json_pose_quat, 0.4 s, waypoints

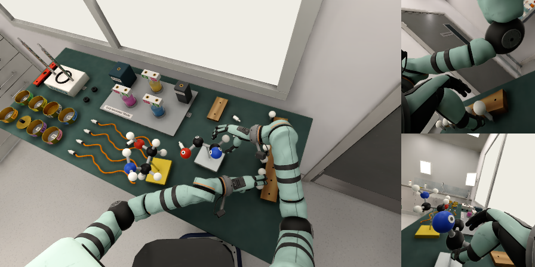R 462 -146 166, -18 65 -74, 71 61 36, 53, tips 12 6 104, 17 71 105, 3 72 105. L 335 -256 73, 12 -52 -85, -20 82 -53, 53, tips 12 -6 104, 18 -71 106, 3 -72 105. Base. Camera 148 -155 850, 46 10 -88, -2 -99 -13
{"right": {"position": [0.462, -0.146, 0.166], "rotation": [0.217, -0.333, -0.870, -0.291], "gripper": 0.053, "thumb": [0.012, 0.006, 0.104], "index": [0.017, 0.071, 0.105], "middle": [0.003, 0.072, 0.105]}, "left": {"position": [0.335, -0.256, 0.073], "rotation": [0.031, -0.113, 0.955, -0.274], "gripper": 0.053, "thumb": [0.012, -0.006, 0.104], "index": [0.018, -0.071, 0.106], "middle": [0.003, -0.072, 0.105]}, "base": [0.000, 0.000, 0.000]}

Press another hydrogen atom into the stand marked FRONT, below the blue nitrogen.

{"right": {"position": [0.456, -0.132, 0.152], "rotation": [0.219, -0.329, -0.871, -0.290], "gripper": 0.041, "thumb": [0.012, 0.012, 0.104], "index": [0.017, 0.065, 0.105], "middle": [0.003, 0.067, 0.105]}, "left": {"position": [0.339, -0.266, 0.056], "rotation": [0.032, -0.113, 0.954, -0.275], "gripper": 0.043, "thumb": [0.012, -0.012, 0.104], "index": [0.018, -0.067, 0.105], "middle": [0.003, -0.067, 0.105]}}
